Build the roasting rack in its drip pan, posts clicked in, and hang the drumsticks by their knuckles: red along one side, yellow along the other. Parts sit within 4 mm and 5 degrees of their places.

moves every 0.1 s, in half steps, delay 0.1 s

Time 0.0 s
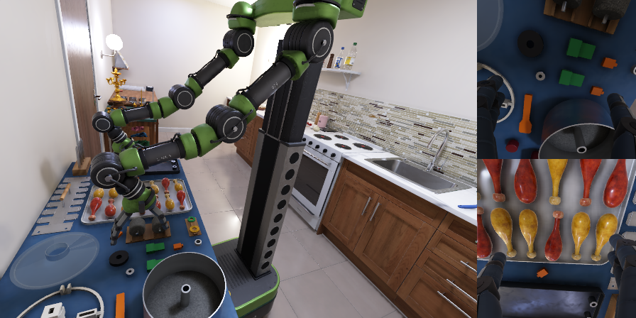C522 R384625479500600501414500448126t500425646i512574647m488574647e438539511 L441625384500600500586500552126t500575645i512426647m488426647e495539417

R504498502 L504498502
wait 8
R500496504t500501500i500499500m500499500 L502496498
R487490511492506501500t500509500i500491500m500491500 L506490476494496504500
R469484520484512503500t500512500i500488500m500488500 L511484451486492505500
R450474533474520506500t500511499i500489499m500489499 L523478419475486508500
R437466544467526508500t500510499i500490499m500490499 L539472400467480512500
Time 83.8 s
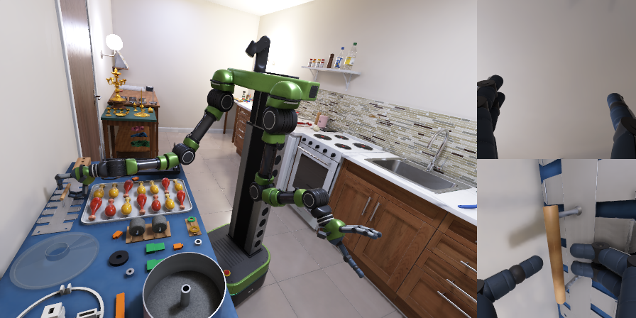C522 R328651454435571472565571528030t500476629i512523631m488523631e438621534 L614614375548492412504600493126t500575645i512426647m488426647e550639493

Rt500504500i500495500m500495500
hold
Rt500504500i500495500m500495500
Rt500504501i500495500m500495500
Rt500504501i500495500m500495500
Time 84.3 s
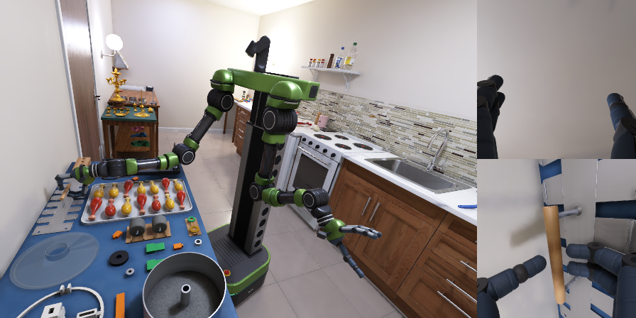C522 R328651454435571473565571528021t500480629i512518631m488518631e438621534 L614614375548492412504600493126t500575645i512426647m488426647e550639493

Rt500505500i500495500m500495500
Rt500505500i500495500m500495500
Rt500505500i500495500m500495500
Rt500505497i500496498m500496498
Rt500515488i500488492m500488492
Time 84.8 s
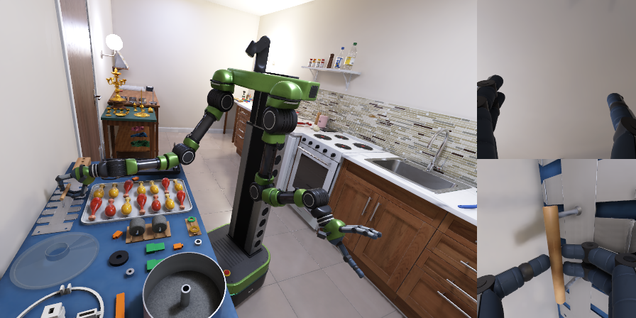C522 R328651454435571472565571528010t500486630i512513631m488513631e438621534 L614614375548492412504600493126t500575645i512426647m488426647e550639493

Rt500524478i500481486m500481486
Rt500525476i500479485m500479485
R502486502t500524479i500479487m500479487
R502468502
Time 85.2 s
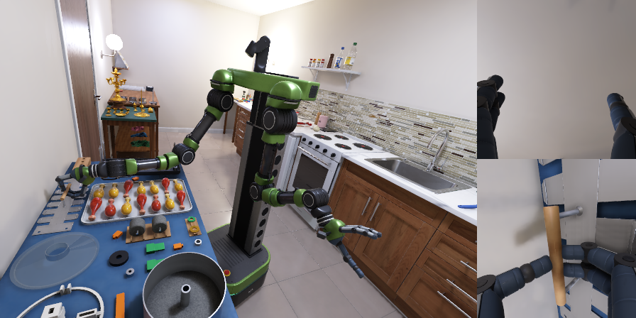C522 R328651454435571473565570528007t500488627i512512629m488512629e438621534 L614614375547492412504600493126t500575645i512426647m488426647e550639493

R503442510
R509416523500502502500i500478486m500478486
R518392537500506502500t500522482
R529376546502510502500
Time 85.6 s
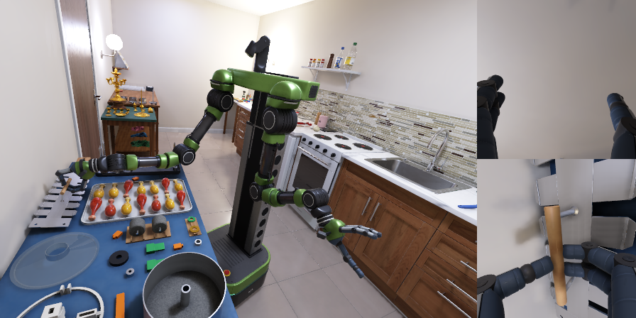C522 R329643456435571473565571527006t500489626i512513630m488513630e439622535 L614614375548492412504600493126t500575645i512426647m488426647e550639493

R539366545502516500500
R550362537502524500500
R554364534500532500500
R556370536498540500500
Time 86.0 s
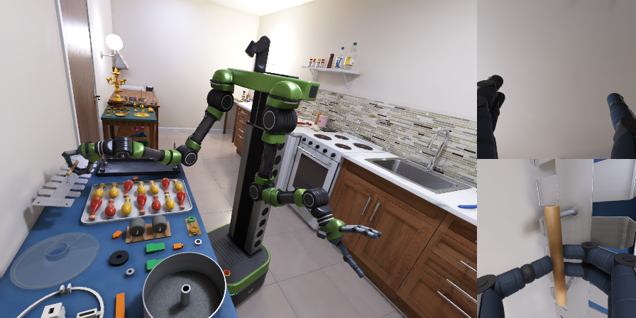C522 R334622463432570480567571522006t500489626i512513630m488513630e442624536 L614614375548492412504600493126t500575645i512426647m488426647e550639493

R555386550498548500500t500521483i500477484m500477484
R554406566498552500500
R551428582498554500500
R548446595500554500500
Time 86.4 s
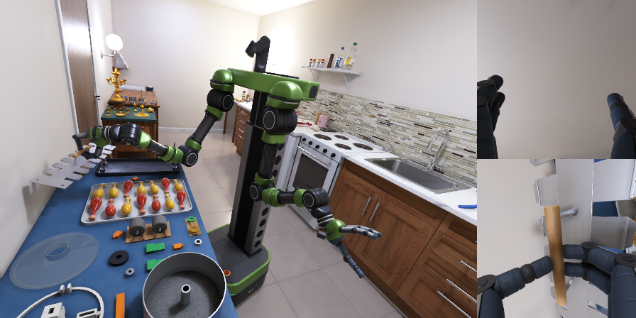C522 R343606471429570496570571504006t500489626i512513630m488513630e443622531 L614614375548492412504600493126t500575645i512426647m488426647e550639493

R545464605500554500500t500521484
R543476611502554500500
R540484615500554500500
R538490617500554500500
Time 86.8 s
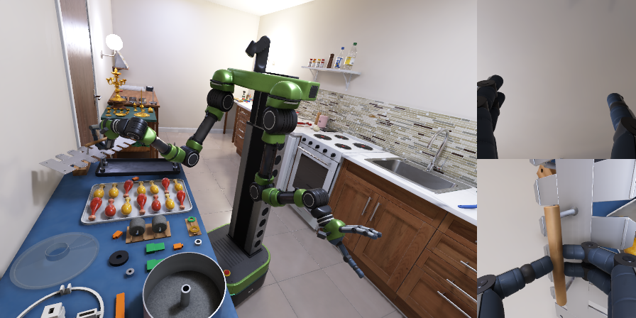C522 R350600488431571516569571484006t500489626i512513630m488513630e445622531 L614614375548492412504600493126t500575645i512426647m488426647e550639493

R538496617500554500500
R538500617500554500500
R538502617500554500500t500521485i500477483m500477483
R536502617500554500500
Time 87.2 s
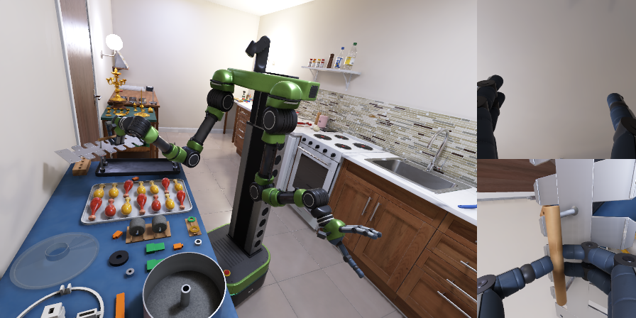C522 R356600506439571535562570465006t500489626i512513630m488513630e446624533 L614614375548492412504600493126t500575645i512426647m488426647e550639493

R536506617500554500500
R536508617502556500500
R536510617502556500500
R536510617502554500500
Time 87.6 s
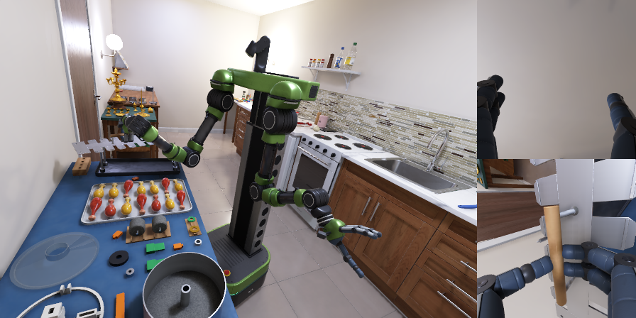C522 R362601525451571550549570449006t500489626i512512630m488513630e445626537 L614614375547492412504600493126t500575645i512426647m488426647e550639493

R536512615502552500500
R535514609502548500500
R532514594502542500500
R525512576500534500500t500521486
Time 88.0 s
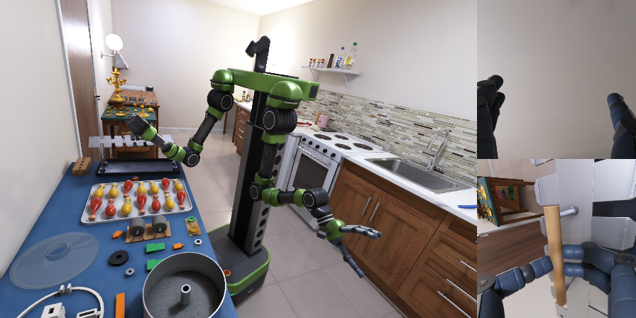C522 R368604543467571562534570437006t500489626i512512630m488513630e444627542 L614614375547492412504600493126t500575645i512426647m488426647e550639493

R518508553500524500500
hold
hold
hold
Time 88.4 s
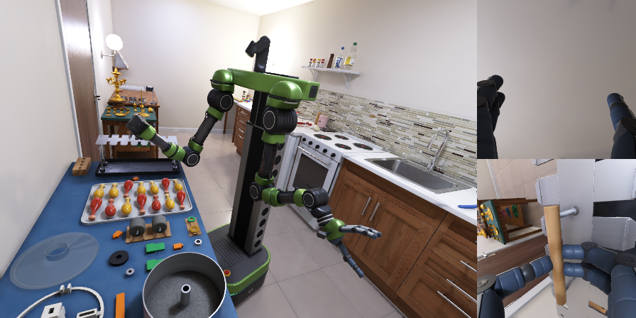C522 R371606551475571566526570434006t500489627i512512630m488512630e444628546 L614614375547492412504600493126t500575645i512426647m488426647e550639493

R502498502502502502500
hold
hold
R502496502500500500500
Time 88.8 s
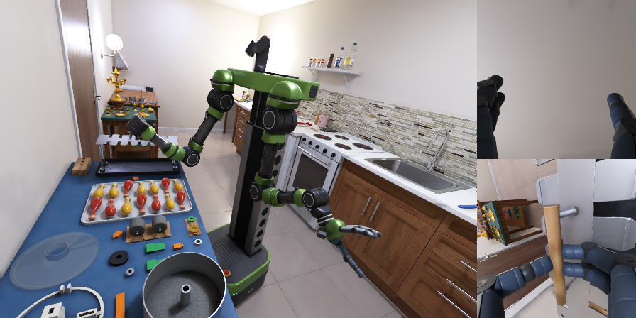C522 R371606551475571566525571434006t500489627i512512630m488512630e444628546 L614614375548492412504600493126t500575645i512426647m488426647e550639493

hold
hold
R504498502492500497500t500521486i500477482m500477482
R504500502486500495500
R506504502482500495500
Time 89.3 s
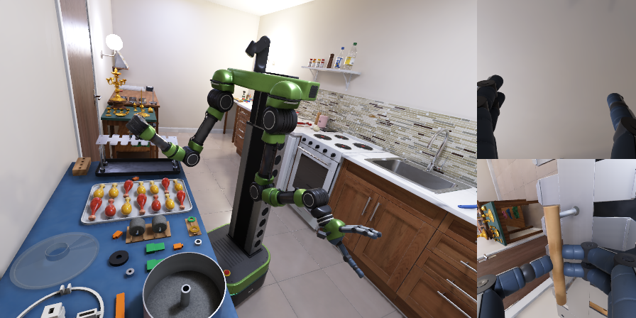C522 R371606551476572565525570433007t500489627i512512630m488512630e444628546 L614614375548492412504600493126t500575645i512426647m488426647e550639493

R506506502482500495500
R506512502484502495500
R504514502
R502516502
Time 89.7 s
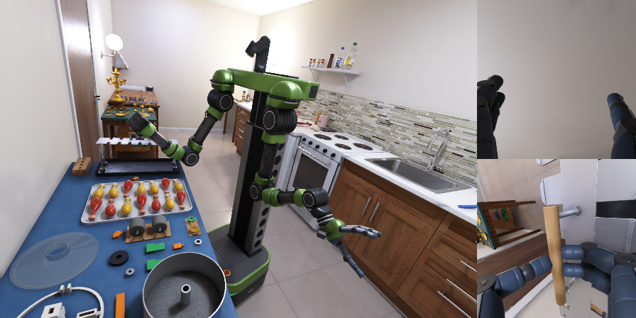C522 R371608551478578559527563427007t500488628i512512629m488512629e443628546 L614614375548492412504600493126t500575645i512426647m488426647e550639493

R502518502
R502518500498500500500
R502516500
R502512500
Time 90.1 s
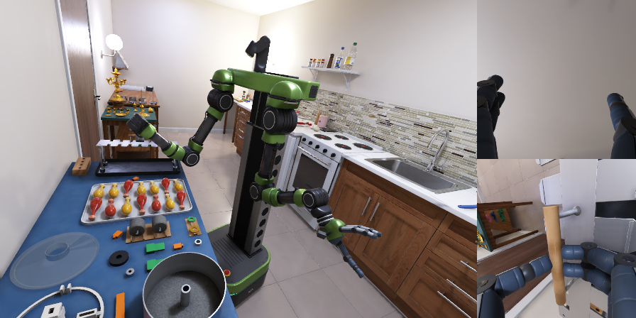C522 R371611551479579558527561426007t500488628i512512629m488512629e444629547 L614614375548492412504600493126t500575645i512426647m488426647e550639493

hold
hold
hold
hold
R502500506498498500500
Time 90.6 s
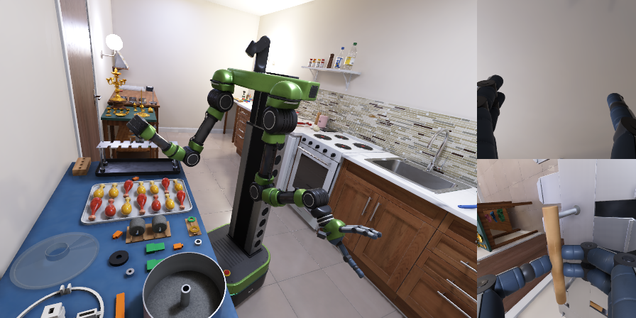C522 R371612551479579558527561426007t500488628i512512629m488512629e444629548 L614614375548492412504600493126t500575645i512426647m488426647e550639493

R501502508498496500500
hold
hold
hold
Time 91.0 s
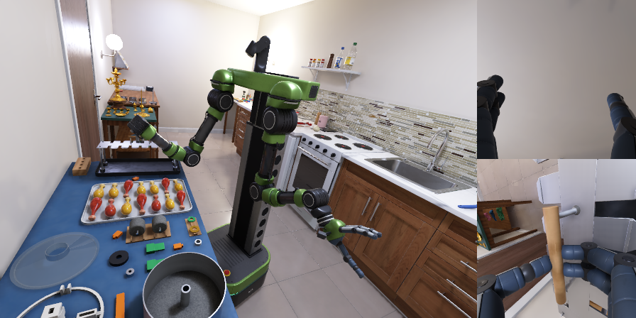C522 R371612551478579557528561426006t500488628i512512629m488512629e445629548 L614614375548492412504600493126t500575645i512426647m488426647e550639493

R502500502500502500500
R502498496
R505496492500504500500
R505496492498504500500
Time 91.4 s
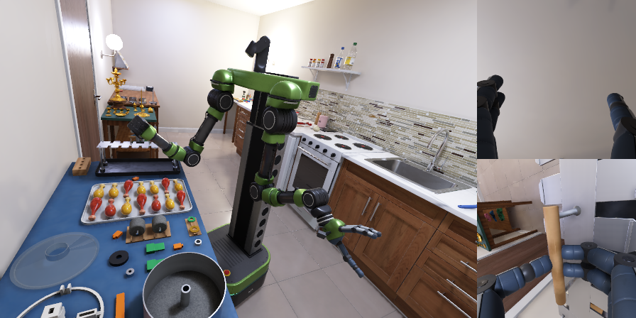C522 R371613552479579558527561426007t500488628i512512629m488512629e445629548 L614614376547492412504600493126t500575645i512426647m488426647e550639493

hold
hold
hold
R502500496
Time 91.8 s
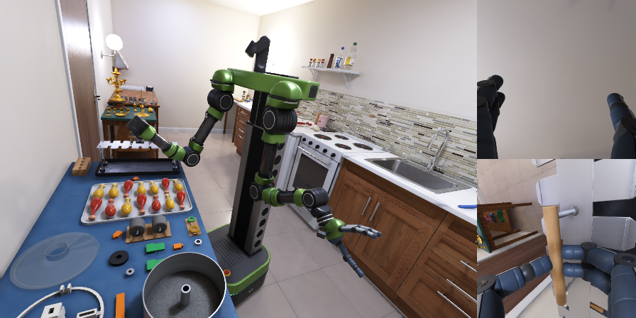C522 R372613551479579558526561425007t500488628i512512629m488512629e444629548 L614614376547492412504600493126t500575645i512426647m488426647e550639493

R502506496
hold
hold
R504500498
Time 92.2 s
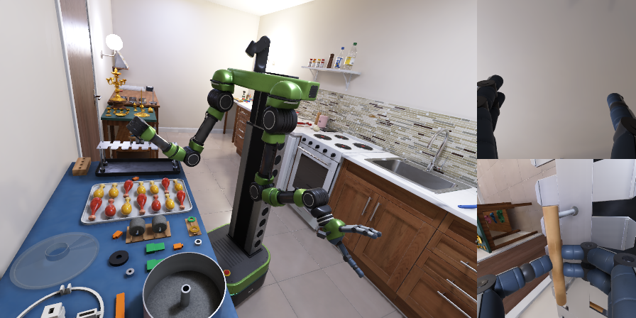C522 R371614551479579558526561425007t500488628i512512629m488512629e445629548 L614614376547492412504600493126t500575645i512426647m488426647e550639493

hold
hold
R502496500500500500500
hold
hold
hold
R502496500
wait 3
Rt500520487i500478484m500478484
R502498500500500500500t500510494i500488493m500488493
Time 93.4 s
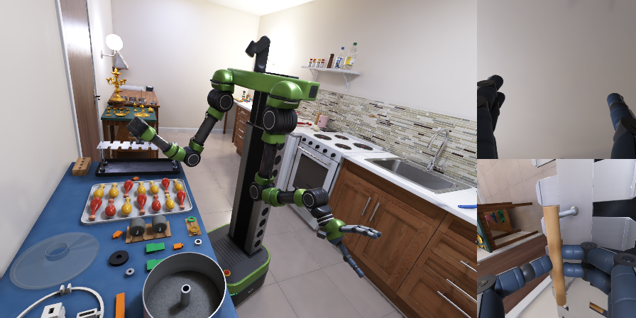C522 R371614551479579558526562426007t500488628i512512629m488512629e445629548 L614614375548492412504600493126t500575645i512426647m488426647e550639493

Rt500499500i500499500m500499500
Rt500498500i500501500m500501500
Rt500498499i500502499m500502499
Rt500497500i500503499m500503499
Rt500492500i500509499m500509499
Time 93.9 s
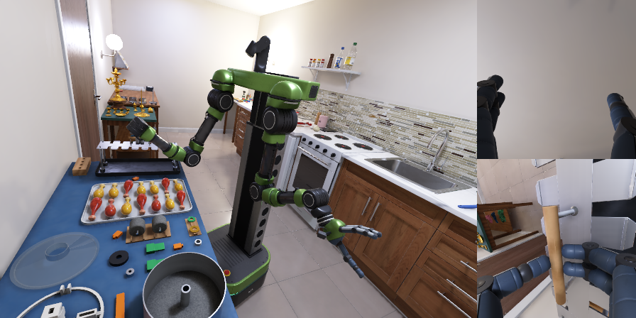C522 R372614551479579558526562426012t500485628i512514630m488514630e445629548 L614614375548492412504600493126t500575645i512426647m488426647e550639493

Rt500482501i500517500m500517500
Rt500484502i500516502m500516502
Rt500489502
hold
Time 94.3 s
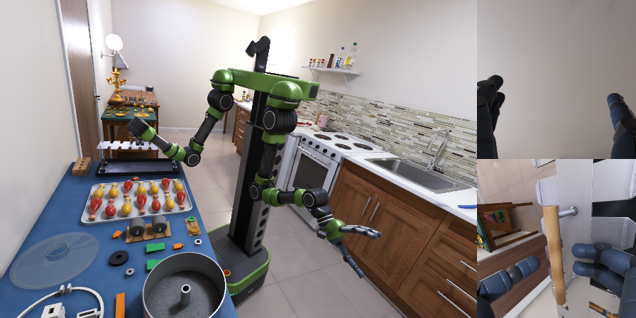C522 R372614551479579558526562426040t500470629i512528630m488528630e445629548 L614614375548492412504600493126t500575645i512426647m488426647e550639493

Rm500502501
hold
R504490494498500500500
R509474481
R512452469
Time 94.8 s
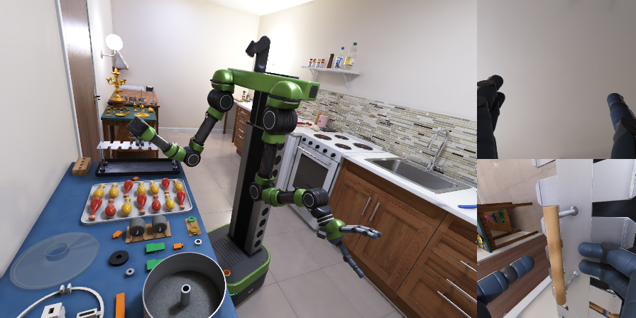C522 R372614551479579558526562426049t500466630i512532632m488533632e445629548 L614614375548492412504600493126t500575645i512426647m488426647e550639493

R514436465
R514430469
R512436477
R507452484
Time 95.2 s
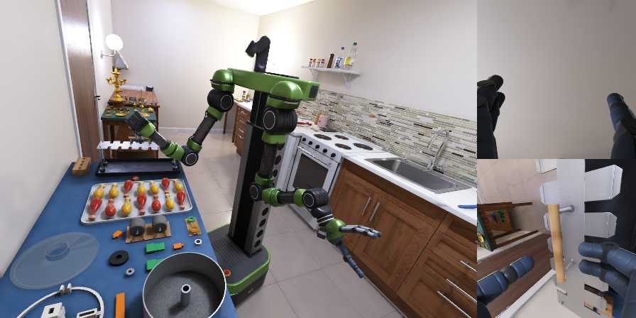C522 R374605546479579557526561425049t500466630i512532632m488533632e441626543 L614614375548492412504600493126t500575645i512426647m488426647e550639493

hold
hold
hold
hold
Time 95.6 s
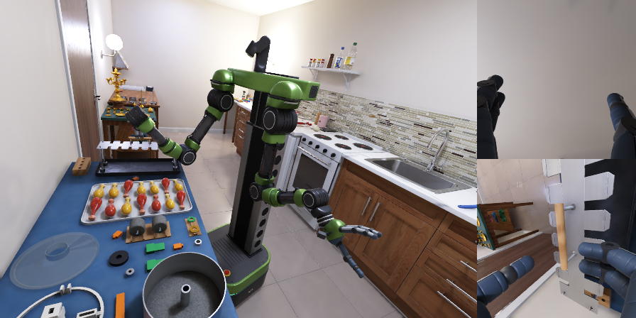C522 R374599544479579557526561425049t500466630i512532632m488533632e439624540 L614614375548492412504600493126t500575645i512426647m488426647e550639493

hold
Rt500497503i500503503m500502502
Rt500487511i500512510m500512510
Rt500473515i500527515m500527515
Rt500466511i500534511m500534511
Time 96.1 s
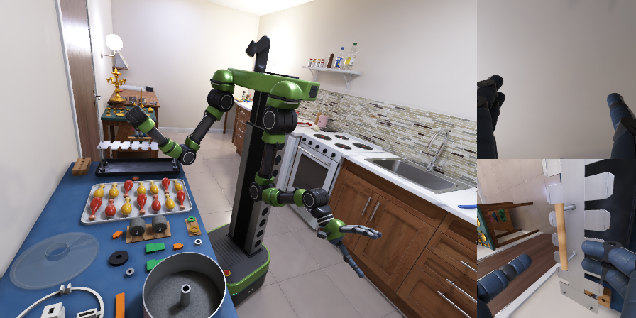C522 R374599543479579557526561425066t500458638i512541639m488541639e439624540 L614614375548492412504600493126t500575645i512426647m488426647e550639493

Rt500476505i500523505m500523505
Rt500485500i500515500m500514500
hold
hold
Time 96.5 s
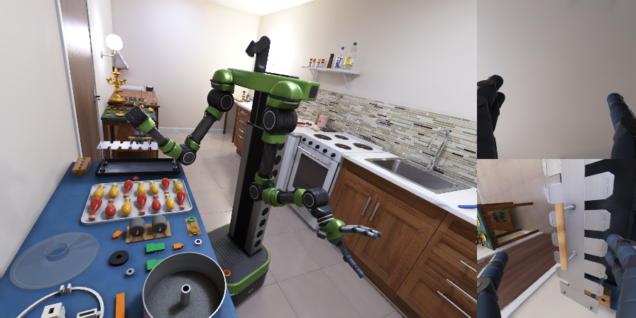C522 R374599543479579557526561425126t500427646i512572647m488572647e439624540 L614614375548492412504600493126t500575645i512426647m488426647e550639493

Rm500501500
R502494502 L502494502
R502486502e500486500 L502486502e500486500
R502470502e500472500 L502470502e500472500
R502454502e500456500 L500454502e500456500
R502440502e496446498 L500440502e502448498
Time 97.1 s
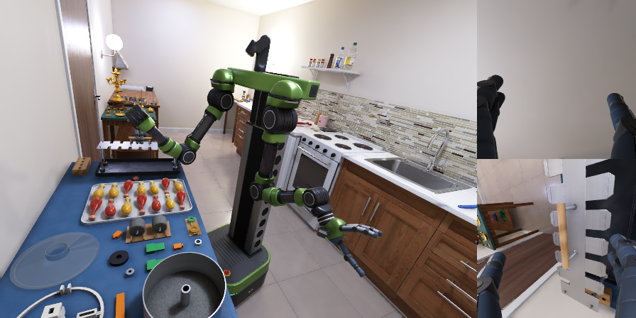C522 R374597543479579558526561425126t500425645i512574646m488574647e439622539 L614612375547492412504600493126t500575645i512426647m488426647e550638493

R500434502e494440496 L500434502e502444496
R500434502e494438496 L502432502e502444496
R500438502e496440498 L502438502e502444498
R502440502e498442500 L502440502e500444498
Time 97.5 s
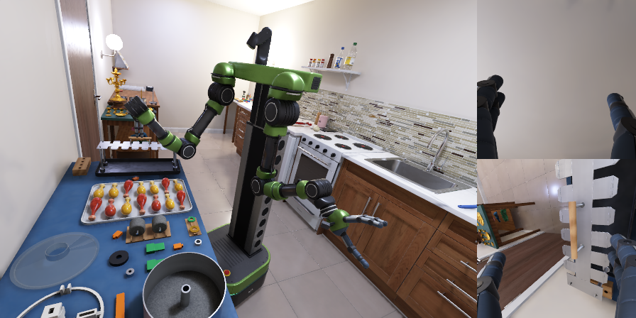C522 R374588543479579557526561425126t500425645i512574646m488574647e438613539 L614603375548492412504600493126t500575645i512426647m488426647e550629492

R502446502e500444500 L502446502e500444502
R502446502e502444500 L500444502e500444502
R502444502e500444500 L500442502e500444500
R502442502e500444500 L500442502e500444500
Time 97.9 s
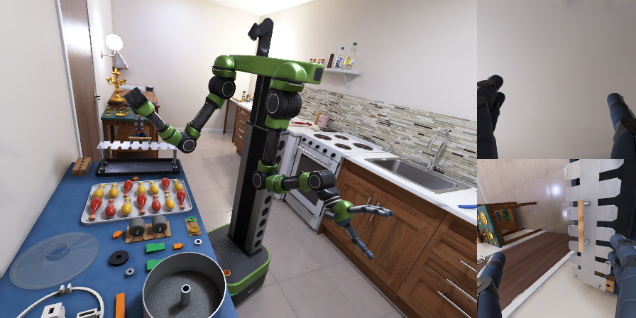C522 R374579543479579557526561425126t500425645i512574646m488574647e438604539 L614593375548492412504600493126t500575645i512426647m488426647e550620492

R500442504e500444500 L502442502e500444500
R500444504e500444500 L502446502e500444502
R500446504e500444500 L502446502e500444502
R502448502e502446502 L502448502e498444502
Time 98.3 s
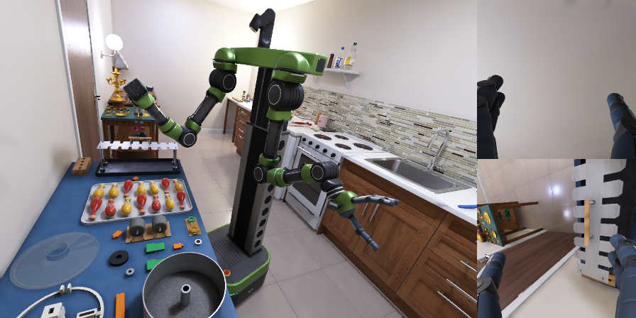C522 R374569544479579557526561425126t500425645i512574646m488574647e438595539 L614584375548492412504600493126t500575645i512426647m488426647e550612492

R502456502e506448504 L502454502e498444506
R502468502e506460504 L502468502e498456506
hold
hold
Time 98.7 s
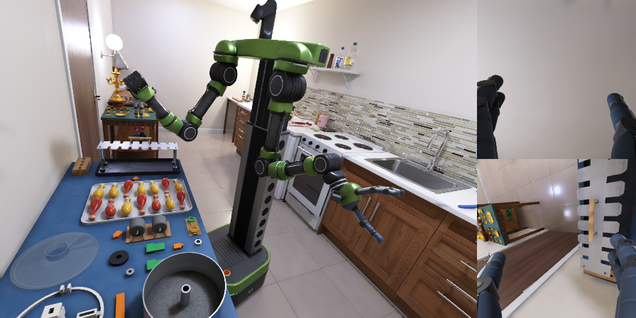C522 R374562544479579557526561425126t500425645i512574646m488574647e439587539 L614577375548492412504600493126t500575645i512426647m488426647e550603493

L500496502
hold
hold
hold
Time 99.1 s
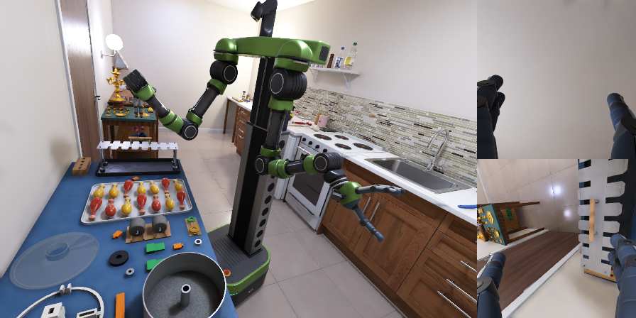C522 R374562544479579558526561425126t500425645i512574646m488574647e439586540 L614576375548492412504600493126t500575645i512426647m488426647e550602493

R513512491498492498500t500504500i500496500m500497500
R524530476496482494500t500512500i500488500m500488500
R537550458493470487500t500512500i500488500m500488500
R548564445491462485500t500511500i500489500m500489500
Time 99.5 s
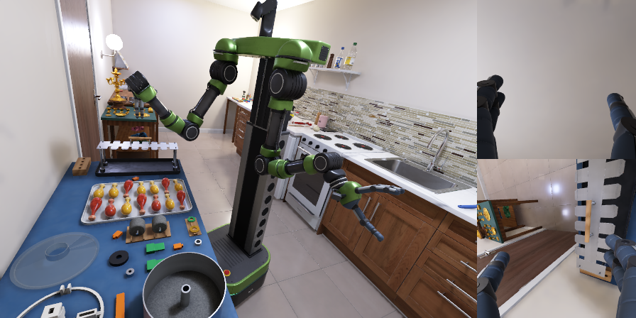C522 R376564541478580556531560426116t500433646i512566647m488566647e441587540 L614576375548492412504600493126t500575645i512426647m488426647e550602493

R554572439491456483500t500511500i500489500m500489500
R556576436489454481500t500511500i500489500m500489500
R556578436489452481500t500511500i500489500m500489500
R556578436489452481500t500511500i500489500m500489500
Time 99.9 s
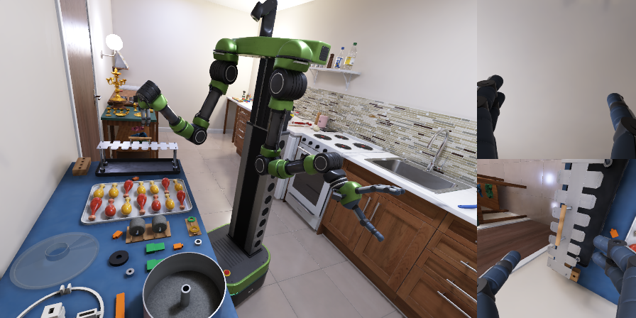C522 R384576531473585546553552434089t500446646i512552647m488552647e451592543 L614576375548492412504600493126t500575645i512426647m488426647e550602493

R558578436489452481500t500511500i500488500m500489500
R560578436489452481500t500511500i500488500m500489500
R560578436487454479500t500511500i500488500m500488500
R560578436487454481500t500512500i500488500m500488500
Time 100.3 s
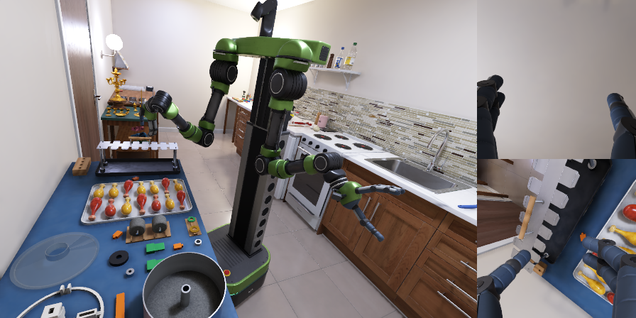C522 R393589520472590534574543448062t500460646i512539647m488539647e461596548 L614576375548492412504600493126t500575645i512426647m488426647e550602493

R560578436487452479500t500512500i500488500m500488500
R560576438489452481500t500513500i500488500m500487500
R560576438489452481500t500507498i500495499m500495499
R560576438489452481500t500521492i500483495m500483495
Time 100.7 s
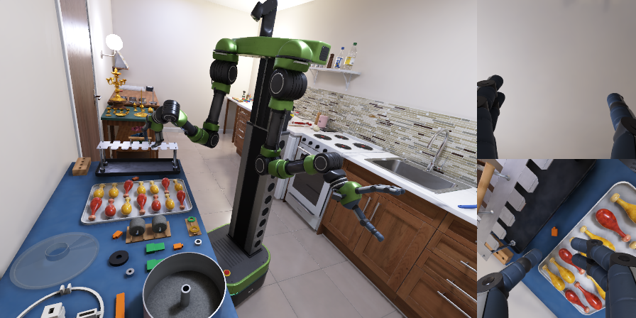C522 R402601509474594521589532468033t500474646i512525647m488525647e468599555 L614576375548492412504600493126t500575645i512426647m488426647e550602493

R560578436487452479500t500506499i500496499m500495499
R560578438487454479500t500516494i500487496m500486496
R562576436487454479500t500492504i500505502m500505502
R562576438487454481500
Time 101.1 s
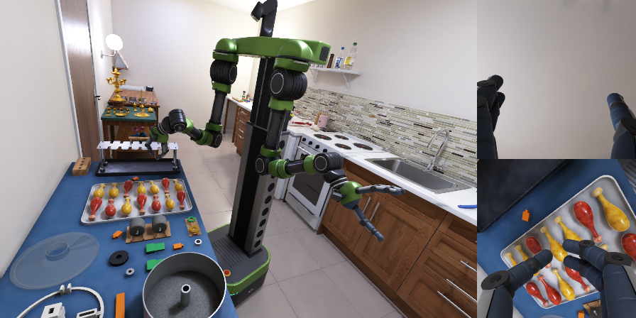C522 R412614498481598510597520491008t500489641i512514644m488513644e473601560 L614576375548492412504600493126t500575645i512426647m488426647e550602493

R562576436487452481500i500507503
R562576438487452481500m500503501
R564578438487452481500
R564576438487454481500
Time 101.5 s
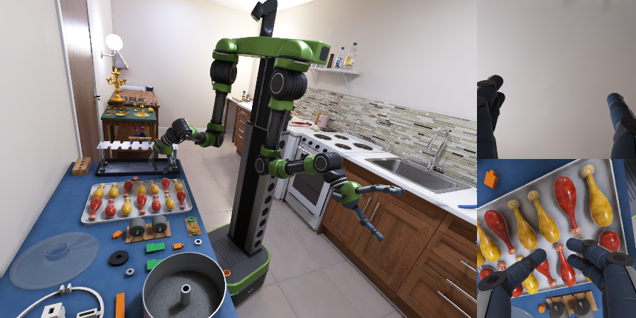C522 R422626487490599500598510516025t500478646i512521647m488521646e476601565 L614576375548492412504600493126t500575645i512426647m488426647e550602493

R562572442487456481500
R556564448487460483500
R545554457489468485500
R536542468493474489500
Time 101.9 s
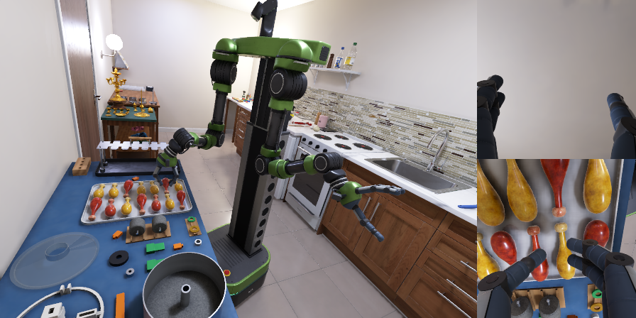C522 R432638478500600493592502538026t500478646i512521647m488521646e477601567 L614576375548492412504600493126t500575645i512426647m488426647e550602493

R523526482494484494500
hold
hold
hold
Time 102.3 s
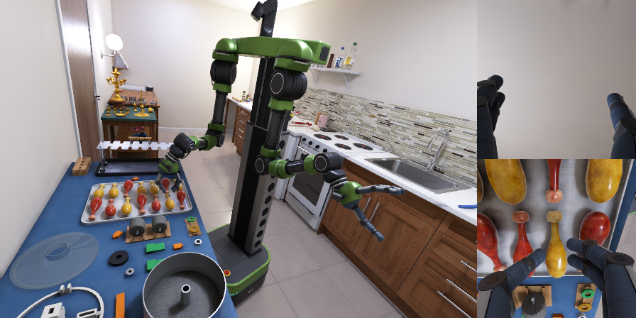C522 R435642474505599491589500547026t500478646i512521647m488521646e477601567 L614576375548492412504600493126t500575645i512426647m488426647e550602493

R500498502
hold
R498506500502502498500
R496522500505504492500
R496538498505506488500
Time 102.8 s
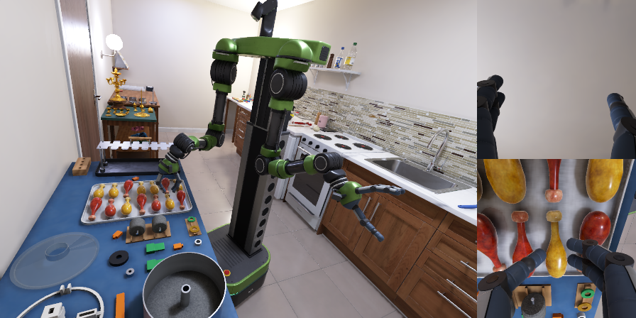C522 R435643474505599491589500546026t500478646i512521647m488521646e477601567 L614576375548492412504600493126t500575645i512426647m488426647e550602493

R496552498507506486500
R498552498505504488500
R500548498
R502536502
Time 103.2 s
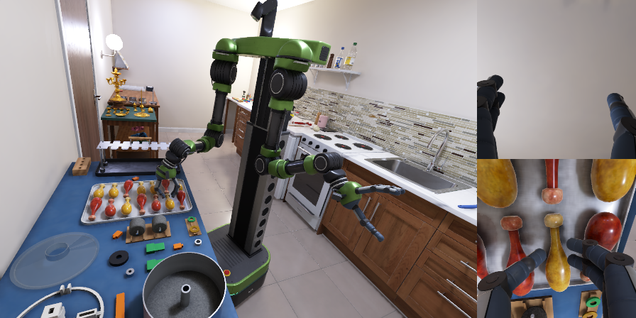C522 R435651473512599494590492544026t500478646i512521647m488521646e476601564 L614576375547492412504600493126t500575645i512426647m488426647e550602493

R504522502
hold
hold
hold
